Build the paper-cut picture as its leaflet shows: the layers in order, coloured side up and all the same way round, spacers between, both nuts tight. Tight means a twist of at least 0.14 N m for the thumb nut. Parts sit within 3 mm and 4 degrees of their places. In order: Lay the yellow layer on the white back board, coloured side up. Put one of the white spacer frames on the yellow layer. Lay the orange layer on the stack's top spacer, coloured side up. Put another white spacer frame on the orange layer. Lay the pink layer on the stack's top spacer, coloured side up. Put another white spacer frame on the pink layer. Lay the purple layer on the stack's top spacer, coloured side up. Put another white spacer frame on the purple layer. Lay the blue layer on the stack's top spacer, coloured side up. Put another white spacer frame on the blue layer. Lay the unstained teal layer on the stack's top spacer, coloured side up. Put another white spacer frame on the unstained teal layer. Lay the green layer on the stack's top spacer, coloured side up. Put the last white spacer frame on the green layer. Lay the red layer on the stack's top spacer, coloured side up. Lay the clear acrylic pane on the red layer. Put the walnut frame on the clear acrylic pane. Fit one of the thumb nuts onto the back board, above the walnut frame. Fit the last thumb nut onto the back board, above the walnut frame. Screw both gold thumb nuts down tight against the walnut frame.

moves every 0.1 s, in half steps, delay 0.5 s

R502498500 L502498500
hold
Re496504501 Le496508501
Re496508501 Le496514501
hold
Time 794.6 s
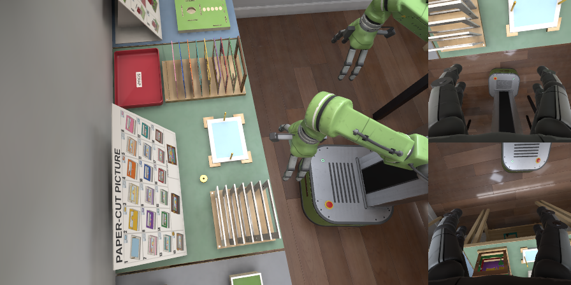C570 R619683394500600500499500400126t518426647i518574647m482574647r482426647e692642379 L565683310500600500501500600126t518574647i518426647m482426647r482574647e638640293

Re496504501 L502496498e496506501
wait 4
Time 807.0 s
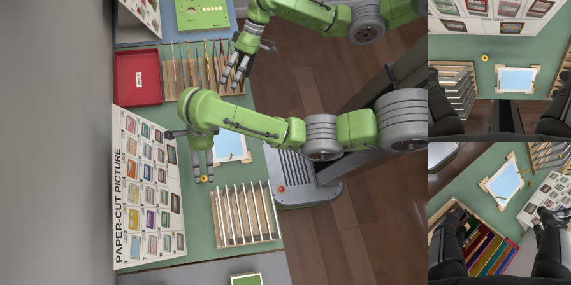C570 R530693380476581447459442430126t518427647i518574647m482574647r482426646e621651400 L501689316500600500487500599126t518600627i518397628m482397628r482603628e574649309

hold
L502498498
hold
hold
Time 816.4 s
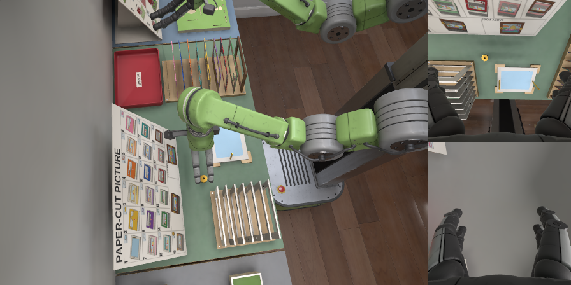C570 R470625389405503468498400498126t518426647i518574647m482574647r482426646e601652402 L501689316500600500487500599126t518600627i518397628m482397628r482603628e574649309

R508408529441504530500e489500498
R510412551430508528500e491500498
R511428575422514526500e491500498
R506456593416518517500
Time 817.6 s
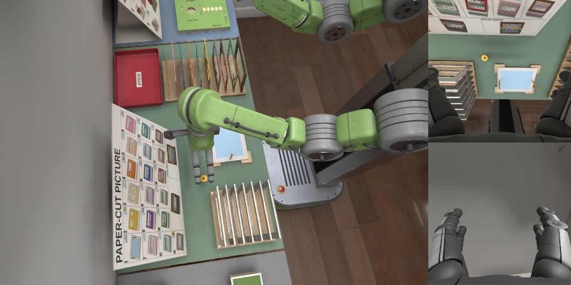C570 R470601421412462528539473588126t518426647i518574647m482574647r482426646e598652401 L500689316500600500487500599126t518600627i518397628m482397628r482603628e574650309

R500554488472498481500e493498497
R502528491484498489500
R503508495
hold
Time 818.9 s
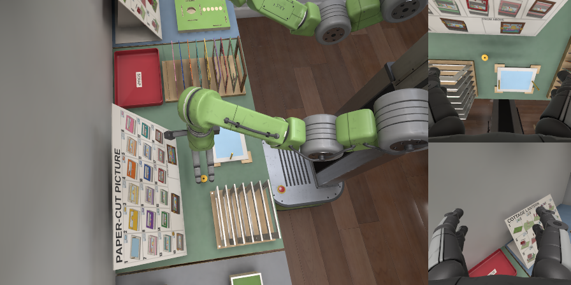C570 R467632425409513540542518589124t518430647i518570647m482570647r482431647e596652401 L501689316500600500485500599126t518596631i518401631m482401631r482599631e574650309

R527538493477514476500t500507500i500489500m500489500r500512500 L531500502500466500500t500499501i500501501m500501501r500499501
R527538493475516476500t500508500i500488500m500488500r500512500 L531502504500464498500t500497501i500507503m500507503r500493503
R529540494475516476500t500509500i500488500m500488500r500512500 L533500504500462498500t500491504i500516506m500516506r500484506
R531540494475516476500t500509500i500488500m500488500r500512500 L535500503500462500500t500501500i500497499m500497499r500503499
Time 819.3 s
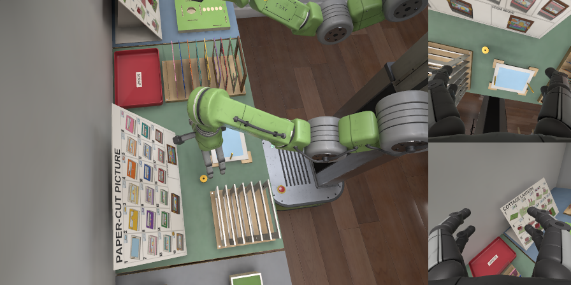C570 R473640424417531545553525581095t518443647i518553647m482553647r482447647e596650400 L507690317500600500461500592126t518585640i518416641m482416641r482584641e579654309

R529538494475516476500t500509500i500488500m500488500r500512500 L535500503500462500500
R529538494475516476500t500508500i500488500m500488500r500512500 L533500504500462500500
R530540496475516476500t500511500i500488500m500488500r500512500 L531500502500462500500
R528540496475514478500t500512500i500487500m500487500r500512500 L531500502500464500500
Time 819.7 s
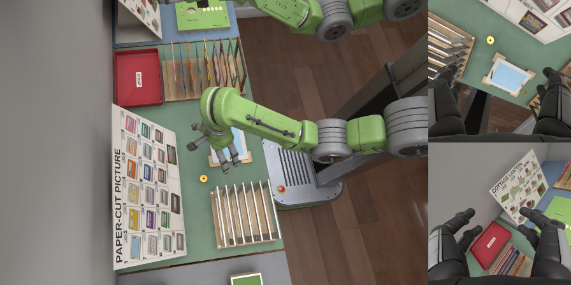C570 R478650423429553546566528569071t518452647i518539647m482539647r482462647e594647399 L513690317500600500438500578126t518579643i518425645m482425645r482575645e585655309

R527538494475514478500t500512500i500487500m500487500r500512500 L533502504500464498500
R529538494475516476500t500513500i500494500m500494500r500505500 L533502504500462498500
R530540496475516476500t500513500i500495500m500495500r500505500 L533502504500462500500
R528540496475516476500t500507499i500498499m500498499r500502499 L531500502502464500500
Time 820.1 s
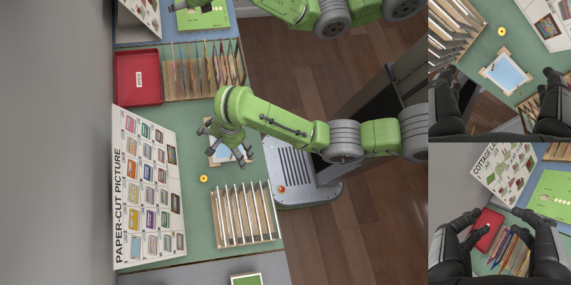C570 R485659422445572542579528555046t518464647i518525647m482525647r482476647e591644399 L520690318499600500418500557126t518583642i518418642m482418642r482582642e592656308

R528540496475516478500t500508497i500485495m500485495r500515495 L531502502502466500500
R529540494475514478500t500503500i500499500m500499500r500501500 L531502502500464500500
R530542496475514476500t500504499i500496498m500496498r500504498 L531502504500464500500
R528540496475516476500t500511496i500487494m500487494r500513494 L531502504500466498500
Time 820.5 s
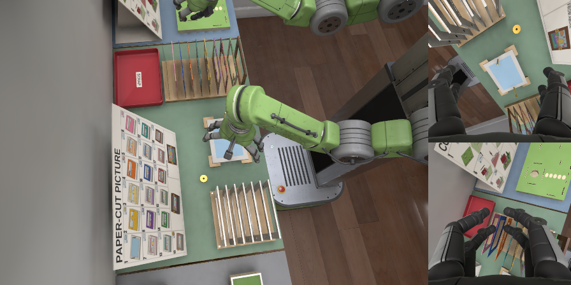C570 R491667421460585534587524543021t518478647i518515647m482515647r482485647e588642400 L526691319500600499406500535126t518583642i518417642m482417642r482583642e596656308

R528540496475516478500t500499500i500503501m500503501r500497501 L529500502500468498500
R526542497478514480500t500503500i500497499m500495499r500504499 L520500500500476500500
R524542497480512484500t500497502i500509503m500506502r500494502 L512500500500486500500
R518540496485508489500r500495502
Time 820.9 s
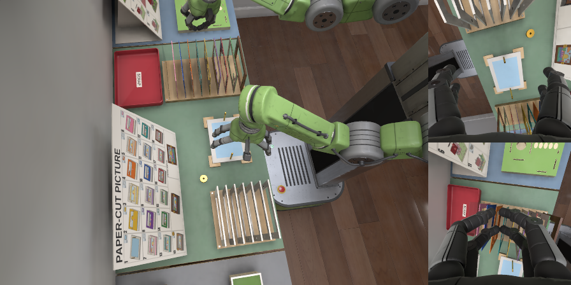C570 R498678419481596519595514527006t518486646i518509645m482509645r482491645e584640403 L533691320499600500400499506126t518583642i518417642m482417642r482583642e604657307

R512534498491504494500
R506524499495502497500 L502500500
R504514499
hold
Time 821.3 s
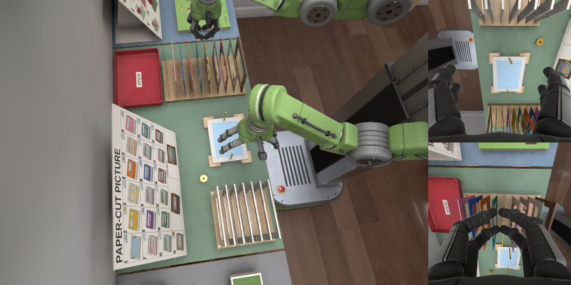C570 R503687418497600504599503515000t518490645i518506644m482507645r482493645e581639406 L537692320500600500401500487126t518583642i518417642m482417642r482583642e608657307

hold
R502498500
hold
hold
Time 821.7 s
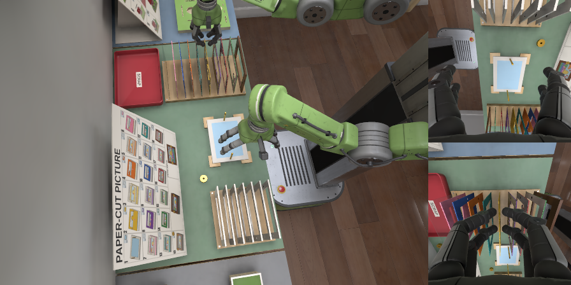C570 R505693418500600499599500513009t518488646i518512646m482512646r482488647e580641407 L537692320500600500401500487126t518583642i518417642m482417642r482583642e608657307

hold
L504498499
hold
L504498499
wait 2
R502506500
R500514500502500500500
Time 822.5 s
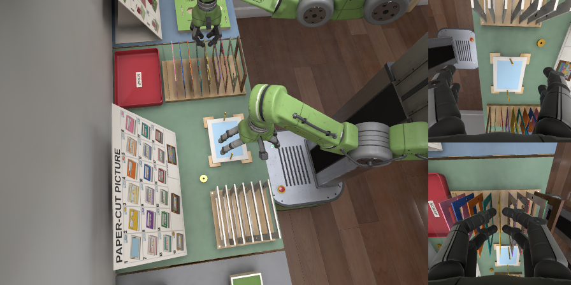C570 R504693418500600500599500513009t518488646i518512646m482512646r482488647e580641407 L538692320500600500401500487126t518583642i518417642m482417642r482583642e608657307

R500522500
R500526498
R502524498500502502500
R502516500
R504508499
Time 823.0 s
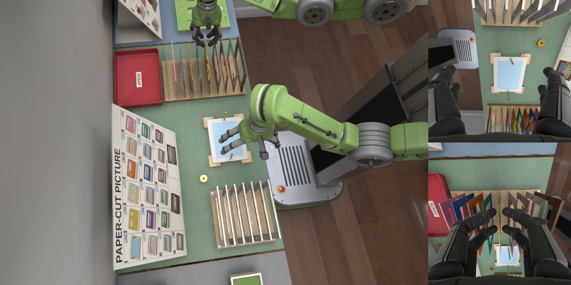C570 R505695418500600500599500513009t518488646i518512646m482512646r482488647e580642407 L538692320500600500401500487126t518583642i518417642m482417642r482583642e609657307

hold
hold
Rt500502500i500498500m500498500r500503500
Rt500504500i500496500m500496500r500505500
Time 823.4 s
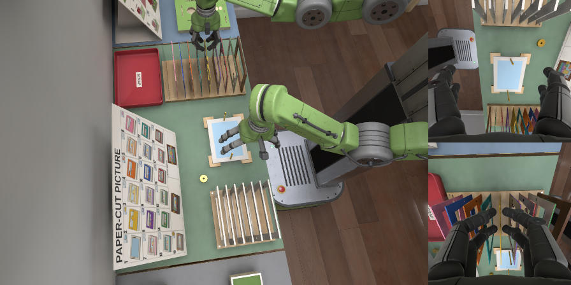C570 R504700418500600500599500512009t518488646i518512646m482512646r482488647e581644406 L538692320500600500401500487126t518583642i518417642m482417642r482583642e609657307

Rr500505500
Rt500504500i500496500m500496500r500505500
Rt500504500i500496500m500496500r500504500
Rt500504500i500496500m500501500r500501499
Rt500505497i500491496m500491496r500510495
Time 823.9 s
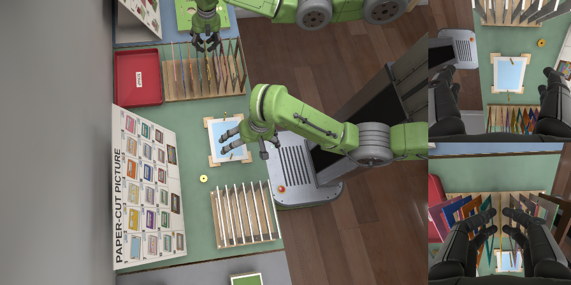C570 R504701418500600500599500512007t518489646i518512646m482511646r482489647e581644406 L538692320500600500401500487126t518583642i518417642m482417642r482583642e609657307

Rt500517490i500475485m500473484r500527484
Rt500527482i500461471m500460471r500539471
Rt500529480i500459468m500459468r500542467
Rt500528481i500460469
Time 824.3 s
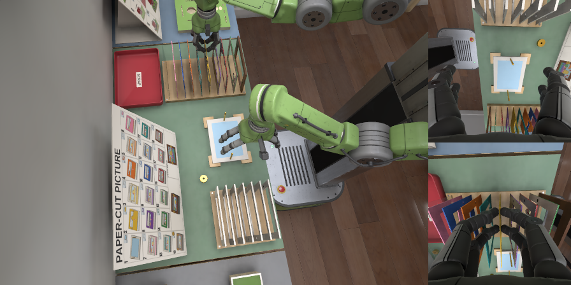C570 R504700418500600500599500512000t518493647i518508647m482509647r482493647e581644406 L538692320500600500401500487126t518583642i518417642m482417642r482583642e609657307

hold
Rr500540468
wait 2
L504498501501500504500
L505498503500500510500e516508499
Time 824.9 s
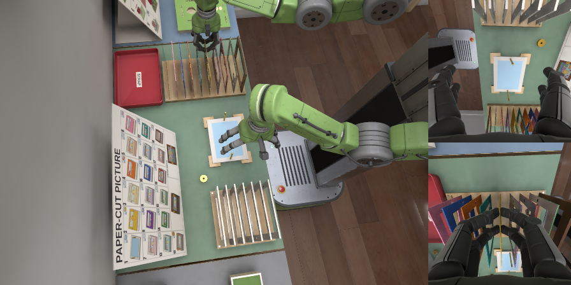C570 R504701418500600501599500512000t518495645i518506645m482506645r482495646e581644406 L538692320500600500401500487126t518583642i518417642m482417642r482583642e609657307

L507502507498500519500
L511502512495500527500
L511502516495500534500
L512502518495500538500
L512502518495500538500
L514502518495500538500
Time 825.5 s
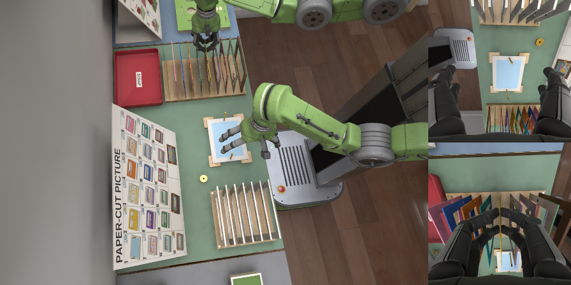C570 R504701418500600501599500512000t518495645i518506645m482506645r482495646e581644406 L538692321493600499401493487126t518583642i518417642m482417642r482583642e612659307

R502494500 L511502516497500537500
R502488500 L511504516497500535500
R502478498500498500500 L511504516497500537500
R502468491 L511504516496500540500
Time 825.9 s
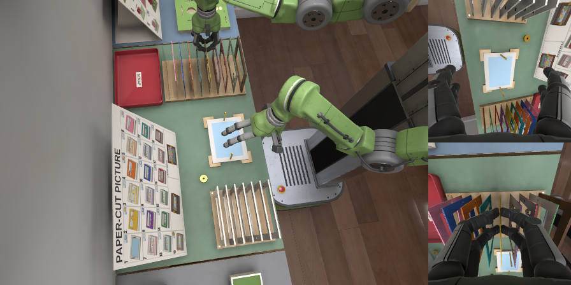C570 R504701418500600501599500512000t518495645i518506645m482506645r482495646e581644406 L539692324470595495405470488126t518583642i518417642m482417642r482583642e622665306

R505458476 L510504518496500540500
R509452462 L510504518496500540500
R509450445500500498500 L508504521495502538500
R509450435 L505504525495502538500
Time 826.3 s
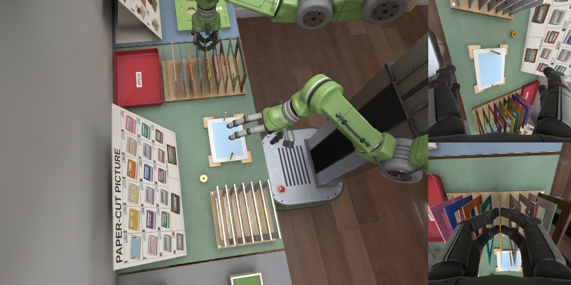C570 R504698418500600500599500513000t518495645i518506645m482506645r482495646e580643406 L541693329443582492419443489126t518583642i518417642m482417642r482583642e639668298

R509452425 L500504531497500537500
R512454418 L495502538497500535500
R513464412 L494502542497500535500
R514476409 L492504542495500538500
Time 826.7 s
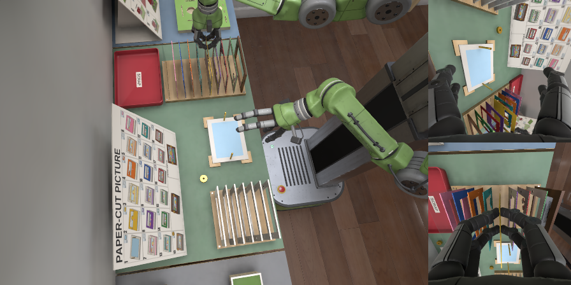C570 R505689411500600500599500513000t518495645i518506645m482506645r482495646e581640404 L542693333422562489438422492126t518583642i518417642m482417642r482583642e646667289

R517484411 L493502544496502540500
R522488418 L493502544495502538500
R540492433 L492502542497500535500
R557494450 L493502536496500531500
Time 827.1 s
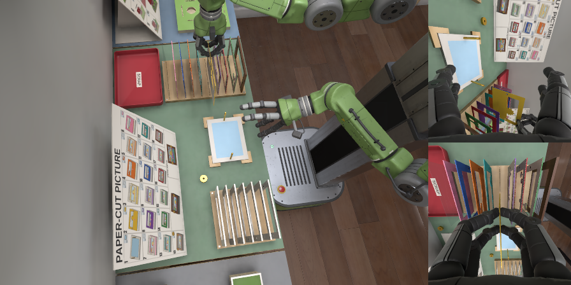C570 R507680393500600501599500513000t518495645i518506645m482506645r482495646e582636398 L540693341409539487461408495126t518583642i518417642m482417642r482583642e643668286

R567496468 L497500527496500523500
R568498482 L499500516498502513500
R553500491 L500500508499502506500
R534500495 L500500502500500502500
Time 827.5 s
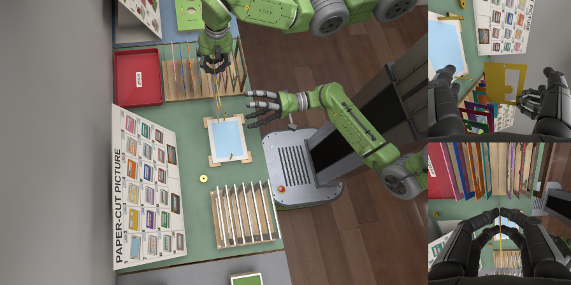C570 R513677376500600501599500513000t518495645i518506645m482506645r482495646e585636393 L538693350402512487488401498126t518583642i518417642m482417642r482583642e637670292

R516500497
hold
L502500498
hold
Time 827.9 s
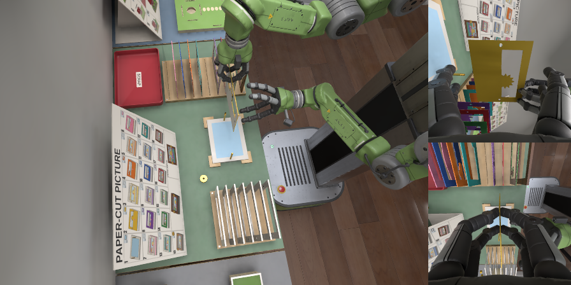C570 R525677371500600500599500513000t518495645i518506645m482506645r482495646e593637393 L537693354401500487500400500126t518583642i518417642m482417642r482583642e634671297

hold
hold
R504500499
L502498502
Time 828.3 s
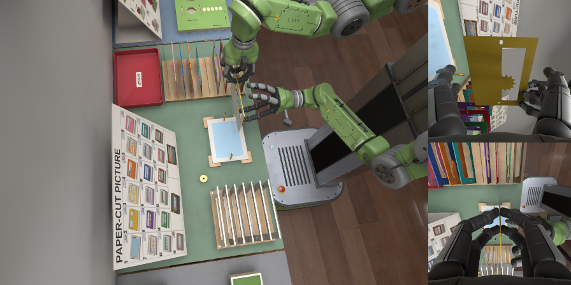C570 R527677371500600500599500513000t518495645i518506645m482506645r482495646e597638393 L537693354401500487500400500126t518583642i518417642m482417642r482583642e634671297

hold
hold
hold
L498498498
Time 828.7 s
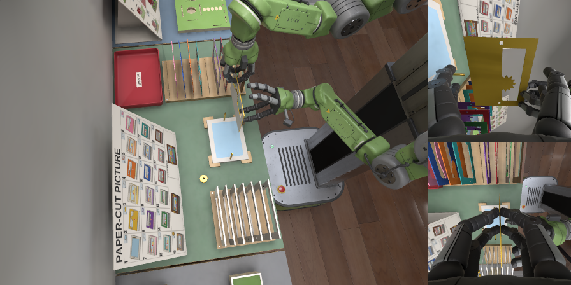C570 R527677371500600500599500513000t518495645i518506645m482506645r482495646e597637394 L537693354401500487500400500126t518583642i518417642m482417642r482583642e634671297

L489498498500500498500t500496502i500504502m500504502r500496502
L479498496500498498500t500494503i500508504m500508504r500492504
L473498495t500497502i500504502m500504502r500496502
L477498496t500496502i500508503m500508503r500492503
Ri500460468r500540469 L485500499t500501499i500499499m500499499r500501499
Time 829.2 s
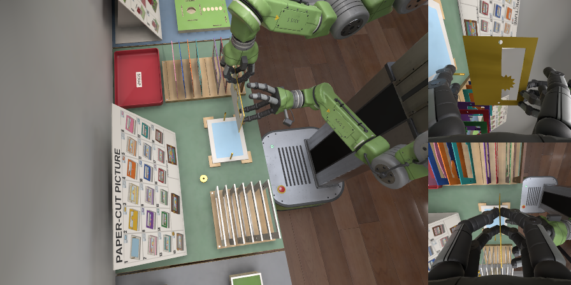C570 R527677371500600500599499513000t518495645i518506645m482506645r482495646e597638393 L537693354401500487500400500126t518583642i518417642m482417642r482583642e634671297

L496500499t500501499i500498499m500498499r500502499
Lt500502499
Lt500497502i500508502m500508502r500492502
Lt500491503i500510503m500510503r500490503
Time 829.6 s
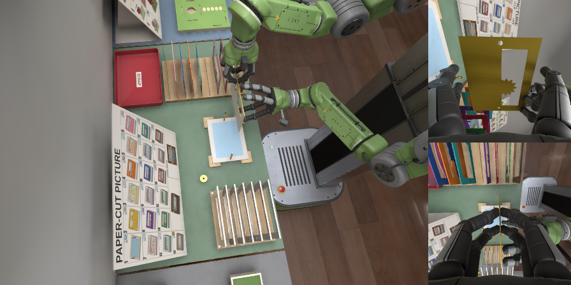C570 R527677371500600500599500513000t518495645i518506645m482506645r482495646e597638393 L533693354401501486499400500126t518578644i518422644m482422644r482578644e633671299

Lt500487502i500508502m500508502r500492502
Lt500494502i500505502m500504502r500495502
Lt500497502i500514504m500514504r500485504
Lt500490504i500527505m500527505r500475505
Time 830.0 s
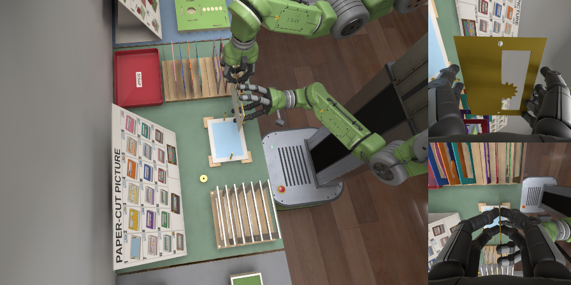C570 R527677371500600500599500513000t518495645i518506645m482506645r482495646e597638394 L530693353401501486499400500126t518579644i518422644m482422644r482578644e633671300

Lt500483505i500533505m500533505r500468505
Li500530505m500530505
Lr500467505
hold
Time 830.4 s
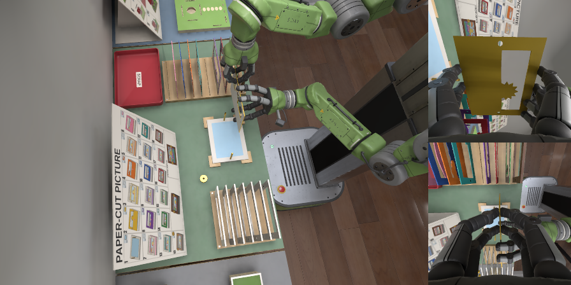C570 R527677371500600500599499513000t518495645i518506645m482506645r482495646e597638394 L531693353401501486499400500126t518571646i518428646m482428646r482571646e633671300

hold
hold
hold
L500498500
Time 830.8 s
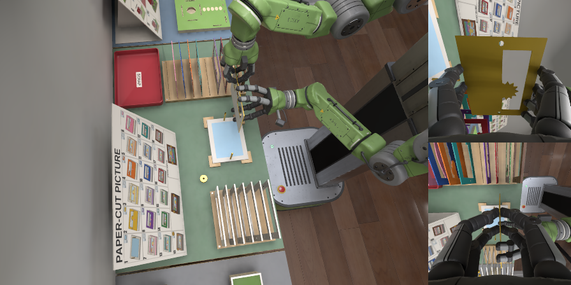C570 R527677371500600500599500513000t518495645i518506645m482506645r482495646e597638394 L531693353401501486499400500125t518572647i518431647m482431647r482571646e633671300

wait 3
Rt500515492i500477487m500477487r500523487
Rt500501500i500499500m500499500r500501500
Rt500499500i500501500m500501500r500499500
Rt500499500i500501500m500501500r500499500
Rt500498499i500501499m500501499r500499499
Rt500498499i500501499m500502499r500498499
Rt500490500i500509500m500509500r500490500
Rt500486501i500515501m500514501r500482500
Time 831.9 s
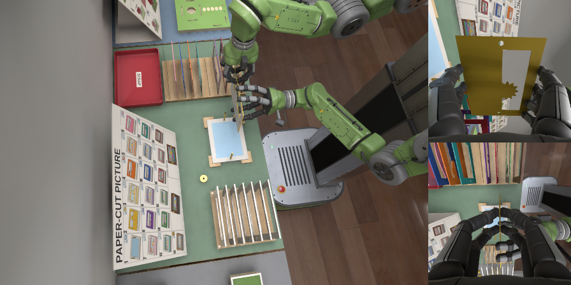C570 R527677371500600500599500513000t518494646i518508646m482507646r482493647e597638394 L530693353401501486499400500125t518572647i518431647m482431647r482571646e633671300

Ri500512501r500486500
Rt500494501r500493501
hold
hold
Rt500499500
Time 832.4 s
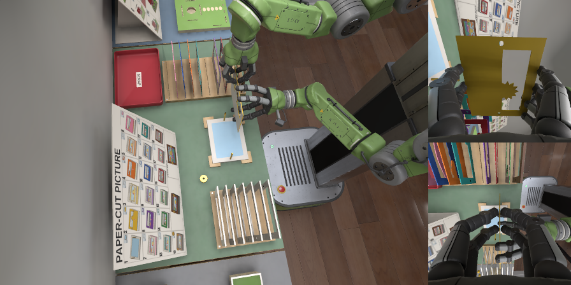C570 R527677371501600500599499513006t518489645i518511645m482511645r482490646e597638394 L530693353401501486499400500125t518572647i518431647m482431647r482571646e633671300

hold
hold
hold
R503500505
R502498512
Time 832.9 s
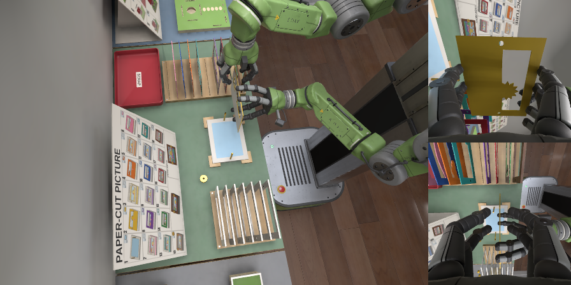C570 R527677371500600500599500513030t518477646i518523647m482523646r482477647e597638394 L530693353401501486499400500125t518572647i518431647m482431647r482571646e633671300

R499498527 L502498498502500498500
R495496544 L501498496501500494500r500466505
R491498557t500505500i500495500m500495500r500506499 L500500488501500485500
R486502562500500502500t500511500i500490500m500490500 L498498482503500475500
R473508560t500507500i500495500m500494500r500506500 L499496476505500466500
R457516560t500505500i500495500m500495500r500505500 L499496474505500462500
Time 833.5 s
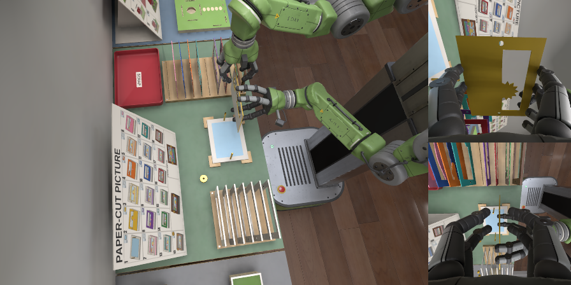C570 R527677374500600500599500513030t518477646i518523647m482523646r482477647e597637394 L530693353401502486498400499125t518572647i518431647m482431647r482571646e633671300

R444524558500500500500t500502500i500496500m500497500r500505500 L498498472505500462500
R438528555t500502499i500496499m500497499r500503499 L497498474505500464500
R435530554t500509496i500488495m500488495r500512495 L497498474505500464500
R436530556t500501499i500498499m500498499r500502499 L497498474505500464500
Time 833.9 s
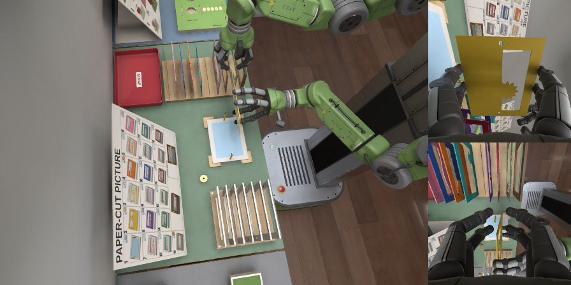C570 R523678386500600500599500513015t518485647i518516647m482516647r482482646e596637397 L530693350403519487481402497125t518572647i518431647m482431647r482571646e636671296

R438528555t500505498i500492497m500492497r500508497 L497500474505500462500
R439528551t500507497i500489495m500489495r500511495 L498502478505500462500
R442526548i500488495m500488495r500512495 L496504482505500462500
R444526548t500495503i500507503m500507503r500494503 L493510487505500462500
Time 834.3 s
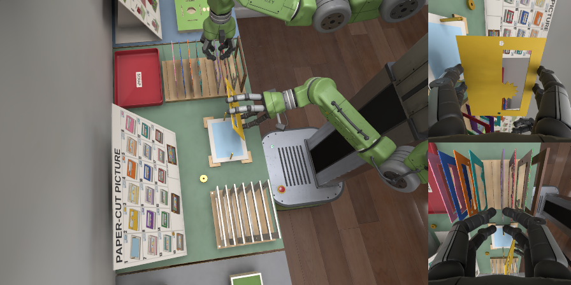C570 R510684398501600499599499513006t518489645i518511645m482511645r482488645e585639400 L529694344411545488455411494125t518572647i518431647m482431647r482571646e638670296

R455520538 L492516491504500460500
R470512524i500507503 L492516491504500460500
R486506513 L494516491505500462500
L494518489505498462500
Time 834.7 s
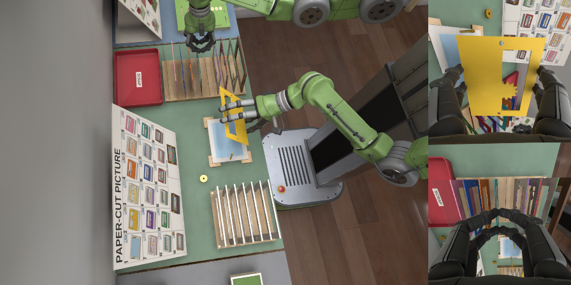C570 R497690410501600499599499513000t518493644i518505643m482505643r482494643e572638404 L529695339427568491433427491125t518572647i518431647m482431647r482571646e635669300

L494518489505498462500
L494518491505500464500
L492518491503500465500
R500498498 L492520491503500465500
